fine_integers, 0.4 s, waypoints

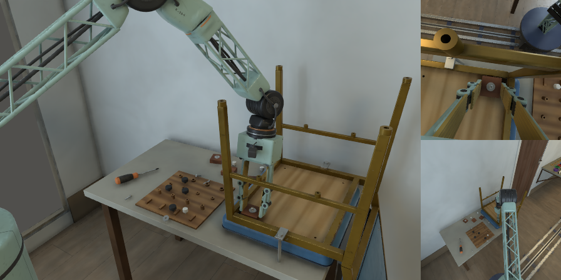R 81 -805 114, -15 16 -97, 73 69 0, 54. Base. Camera -765 -489 803, 88 -19 -44, -24 -97 -6
8140,-80501,11366,-11622,-26916,-1315,5447,0,0,0

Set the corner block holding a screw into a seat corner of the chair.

7875,-80262,11370,-11623,-26925,-1317,4687,3,-6,-4
